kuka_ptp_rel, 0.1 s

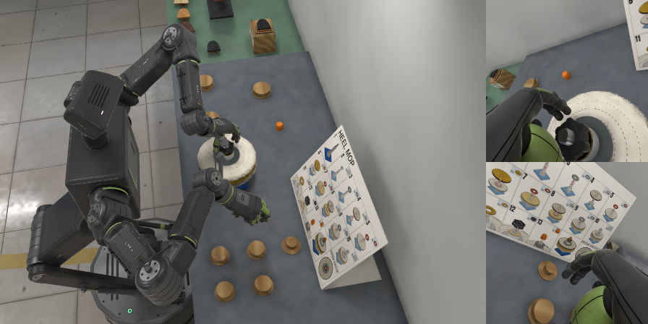R joints 130 57 -113 128 -104 82 -94, 435 -228 974, 3 2 -100, 96 -27 2, 62, tips 15 8 124, 24 85 125, 6 85 125, -10 41 66, -21 39 59. L joints 127 15 -104 114 94 -98 131, 401 48 973, 0 0 -100, -78 -62 0, 70, tips 15 -5 125, 23 -90 126, 6 -89 126, -10 -40 66, -21 -39 59. Torso joints 300. Base. Camera 336 -920 2182, 7 59 -80, 99 -15 -2

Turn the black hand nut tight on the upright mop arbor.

R: GRIP(62.2)
L: PTP_REL {A1 -0.02, A2 -0.32, A3 -0.10, A4 -0.50, A5 0.52, A6 -0.47, A7 0.86}
L: GRIP(70.2)
